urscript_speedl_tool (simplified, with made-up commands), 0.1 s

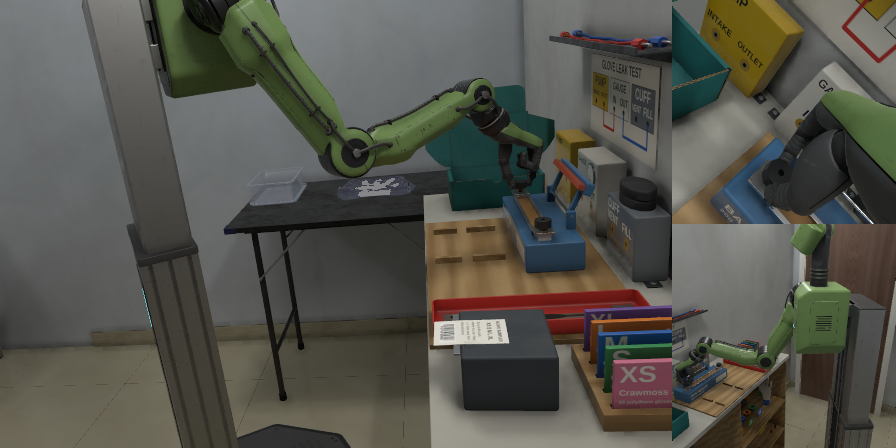R 352 354 1223, 0 100 0, 98 0 18, 11, tips 16 28 125, 15 64 125, 6 45 63, -11 43 55. Base. Camera 1317, -4 31 95, 99 12 0

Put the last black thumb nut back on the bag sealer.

speedl(in_tool([0.000, 0.000, 0.000, 0.00, 0.00, 0.00]), a=5)
rq_move(228)
set_thumb([-0.011, -0.188, 0.050])
set_index([-0.027, 0.177, 0.047])
set_middle([0.000, 0.000, 0.000])
set_ring([0.000, 0.000, 0.000])
set_base([0.000, 0.000, 0.00])
